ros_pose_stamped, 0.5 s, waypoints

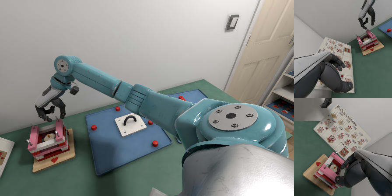R 632 -228 162, 1 2 -100, 58 82 2, 15, tips 15 26 124, 15 68 126, 6 43 74. L 483 69 225, 0 0 -100, -99 16 0, 50, tips 15 -14 124, 21 -79 125, 4 -79 125. Base. Head -59 37. Camera 120 -74 560, 41 -68 -60, -86 -52 0
right_pose: {position: {x: 0.6316, y: -0.2281, z: 0.1625}, orientation: {x: 0.302, y: 0.953, z: 0.009, w: 0.003}}
right_gripper: {position: 0.0148}
right_thumb: {thumb_x: 0.0153, thumb_y: 0.0261, thumb_z: 0.1239}
right_index: {index_x: 0.0155, index_y: 0.0684, index_z: 0.1256}
right_middle: {middle_x: 0.0061, middle_y: 0.0435, middle_z: 0.0742}
left_pose: {position: {x: 0.4829, y: 0.0690, z: 0.2249}, orientation: {x: -0.649, y: 0.761, z: 0.002, w: 0.000}}
left_gripper: {position: 0.0502}
left_thumb: {thumb_x: 0.0150, thumb_y: -0.0142, thumb_z: 0.1240}
left_index: {index_x: 0.0209, index_y: -0.0795, index_z: 0.1251}
left_middle: {middle_x: 0.0037, middle_y: -0.0794, middle_z: 0.1255}
base: {forward: 0.0000, left: 0.0000, turn_left: 0.000}
head: {pan: -1.028, tilt: 0.649}

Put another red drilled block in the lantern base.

right_pose: {position: {x: 0.5308, y: -0.3262, z: 0.1485}, orientation: {x: 0.579, y: 0.815, z: 0.025, w: -0.010}}
right_gripper: {position: 0.0150}
right_thumb: {thumb_x: 0.0156, thumb_y: 0.0267, thumb_z: 0.1239}
right_index: {index_x: 0.0154, index_y: 0.0681, index_z: 0.1255}
right_middle: {middle_x: 0.0060, middle_y: 0.0436, middle_z: 0.0745}
left_pose: {position: {x: 0.4827, y: 0.0687, z: 0.2248}, orientation: {x: -0.649, y: 0.760, z: 0.002, w: 0.001}}
left_gripper: {position: 0.0500}
left_thumb: {thumb_x: 0.0152, thumb_y: -0.0140, thumb_z: 0.1240}
left_index: {index_x: 0.0209, index_y: -0.0797, index_z: 0.1251}
head: {pan: -1.025, tilt: 0.649}
